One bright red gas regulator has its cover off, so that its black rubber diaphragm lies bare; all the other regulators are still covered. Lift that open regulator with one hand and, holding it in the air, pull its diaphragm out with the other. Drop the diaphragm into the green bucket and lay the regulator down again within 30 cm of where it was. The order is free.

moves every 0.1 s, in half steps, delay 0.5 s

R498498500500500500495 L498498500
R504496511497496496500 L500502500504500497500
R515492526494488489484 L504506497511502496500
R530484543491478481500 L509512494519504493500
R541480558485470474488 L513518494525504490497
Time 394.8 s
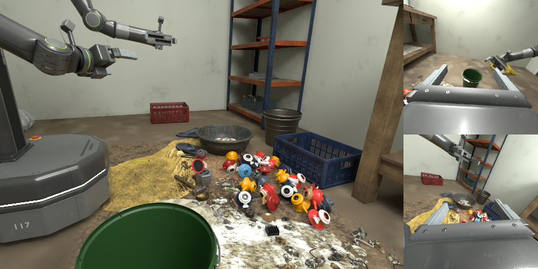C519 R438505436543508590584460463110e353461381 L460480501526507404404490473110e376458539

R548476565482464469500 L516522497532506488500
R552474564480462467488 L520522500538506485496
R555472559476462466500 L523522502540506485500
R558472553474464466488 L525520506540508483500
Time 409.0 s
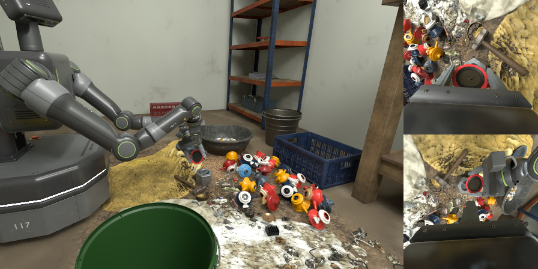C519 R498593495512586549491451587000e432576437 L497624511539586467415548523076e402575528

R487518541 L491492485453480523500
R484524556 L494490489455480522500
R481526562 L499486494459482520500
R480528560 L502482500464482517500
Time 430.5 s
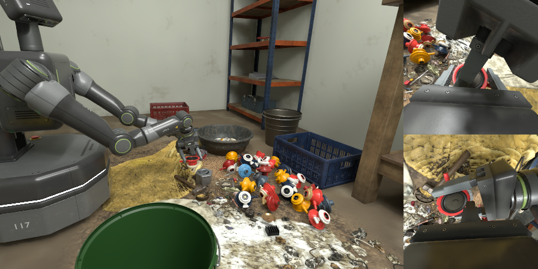C519 R491615514518591537487465593000e421577455 L492619500534541415408495461076e405571538

R500508502494500499500
R500510502496500499500
R500512498498500498500
R501506494
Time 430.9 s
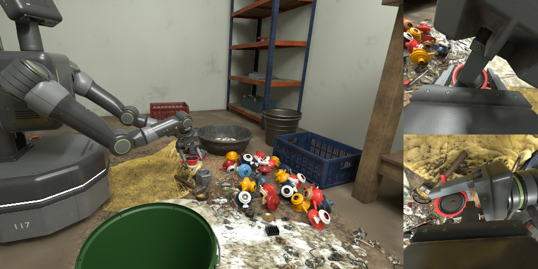C519 R491615515518591538487464592000e421578454 L492619500534541415408495461076e405571538

R501504492
R502502489
R502502487
R503502485498500500500
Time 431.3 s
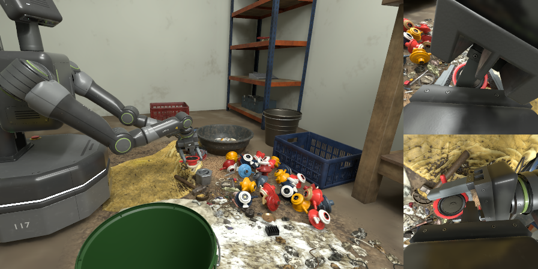C519 R491618515518592535487467593000e421577455 L492619500534541415408495461076e405571538

R501500484
R503498481496500499500
R501500482
hold
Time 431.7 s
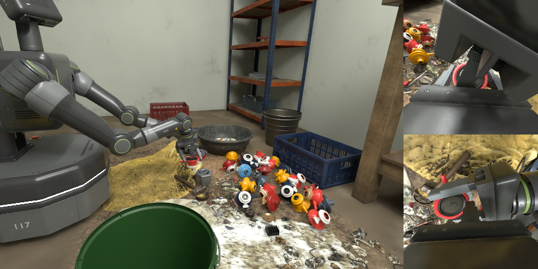C519 R491618514519592536486467593000e420578455 L492619499534541415408495461076e405571538

R501502492
hold
hold
R500492500494502499500
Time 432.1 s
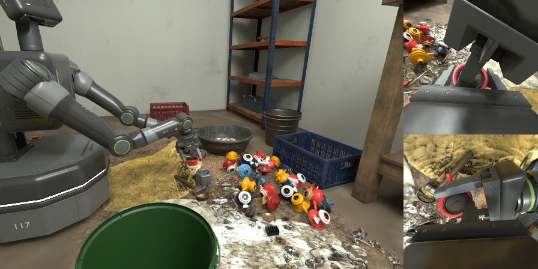C519 R492618512519592535486467593000e421578454 L492619499534541415408495461076e405571538

R499484506492502499500
R497484515500500500500
R497492517508500501500
R497496515510500500500
R496498511508500501500
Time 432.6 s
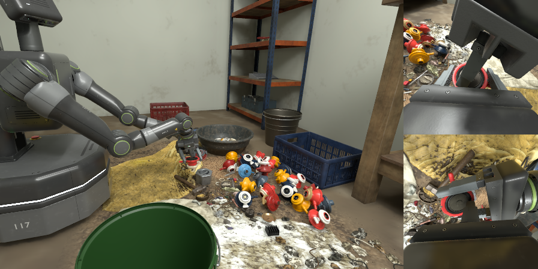C519 R492617511519592535486468594000e420579453 L492619499534541415408495461076e405571538

R497498507506500501500
hold
R500498498
hold
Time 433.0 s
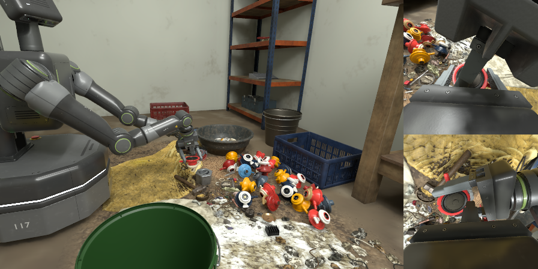C519 R491615514519592535487467594000e421577455 L492619500534541415408495461076e405571538

hold
R500502498506500501500
R498504498513500502500
R498506498513500502500
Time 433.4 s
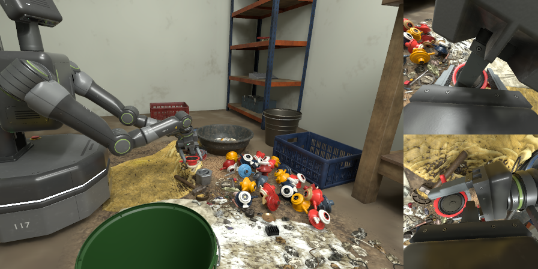C519 R491615515518591538487464592000e420578455 L492619500534541415408495461076e405571538

R500508498508500501500
R499508496
R499508494
R501502492
R502502489
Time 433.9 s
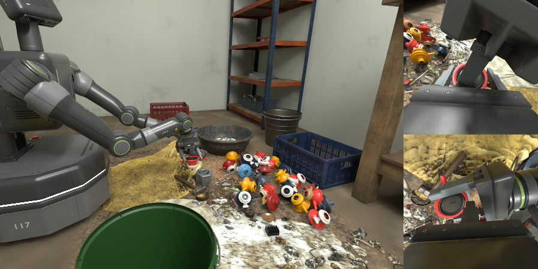C519 R491616515518589542488460591000e420579453 L492619500534541415408495461076e405571538

R502500487
R503500485
R503498481
R502496477496500499500
